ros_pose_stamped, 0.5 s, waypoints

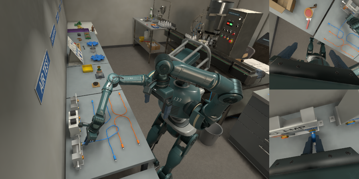R 630 -200 52, 44 -14 -89, -28 -96 1, 12. L 388 140 503, 1 0 -100, 0 -100 0, 110. Base. Camera 777 482 952, -50 -64 -58, -81 59 5
right_pose: {position: {x: 0.6299, y: -0.2005, z: 0.0521}, orientation: {x: 0.962, y: -0.138, z: 0.233, w: 0.037}}
right_gripper: {position: 0.0117}
left_pose: {position: {x: 0.3883, y: 0.1404, z: 0.5026}, orientation: {x: 1.000, y: 0.000, z: 0.003, w: 0.000}}
left_gripper: {position: 0.1100}
base: {forward: 0.0000, left: 0.0000, turn_left: 0.000}

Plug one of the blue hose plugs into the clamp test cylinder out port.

right_pose: {position: {x: 0.6458, y: -0.2071, z: 0.0531}, orientation: {x: 0.957, y: -0.139, z: 0.250, w: 0.040}}
right_gripper: {position: 0.0007}
left_pose: {position: {x: 0.3925, y: 0.1392, z: 0.5012}, orientation: {x: 1.000, y: 0.000, z: 0.000, w: 0.000}}
base: {forward: -0.0002, left: 0.0000, turn_left: 0.000}
